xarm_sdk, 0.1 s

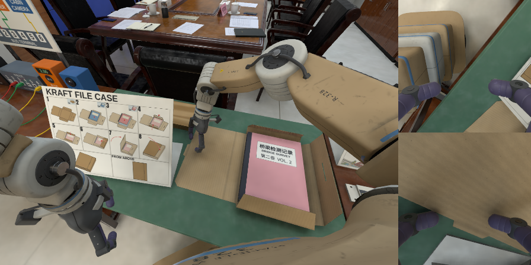R 489 -174 7, -8 28 -96, -99 6 10, 54, tips 0 -37 133, 0 34 134. L 259 105 159, -1 -2 -100, 100 -1 -1, 52, tips 0 34 133, 0 -34 133. Base. Head -23 49. Camera 95 -30 562, 61 -26 -75, -39 -92 0
right.set_servo_cartesian([488.6, -173.6, 7.2, 174.1, 15.7, -94.9])
right.set_gripper_position(364)
right.move_thumb(0.0, -36.7, 133.4)
right.move_index(0.0, 34.0, 133.6)
left.set_servo_cartesian([258.7, 105.2, 158.8, -179.7, 1.3, 89.5])
left.set_gripper_position(349)
left.move_thumb(0.0, 34.3, 132.8)
left.move_index(0.0, -34.0, 133.1)
base.move(0.0, 0.0, 0.0)
head.move(-23.0, 48.6)

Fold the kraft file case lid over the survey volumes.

right.set_servo_cartesian([477.8, -186.8, 5.7, 173.5, 15.8, -95.6])
right.set_gripper_position(353)
right.move_thumb(0.0, -34.7, 133.3)
right.move_index(0.0, 33.7, 133.6)
left.set_servo_cartesian([258.6, 104.9, 158.9, -179.7, 1.1, 89.5])
left.set_gripper_position(351)
left.move_thumb(0.0, 34.6, 133.1)
left.move_index(0.0, -34.3, 133.2)
base.move(0.0, -0.1, 0.0)
